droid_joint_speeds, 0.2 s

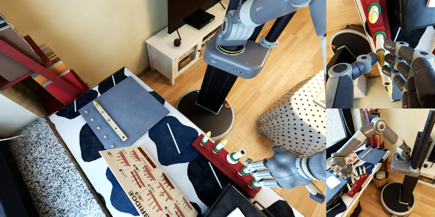R joints -33 39 7 86 -35 77 51, 535 326 227, -5 -20 -98, 89 -45 5, 13, tips 0 -18 175, 30 14 177, 0 18 179, -30 14 177. Torso joints 787. Base. Camera 792 99 831, -39 -30 -87, -55 83 -4

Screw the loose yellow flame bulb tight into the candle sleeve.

[-0.29, -0.02, -0.42, 0.01, 0.30, -0.06, 1.83, 1.00, 0.000, 0.000, 0.000, 0.000, 0.000, 0.000, 0.000, 0.000, 0.000, 0.000, 0.000, 0.000, 0.000, 0.000, 0.000, 0.00]
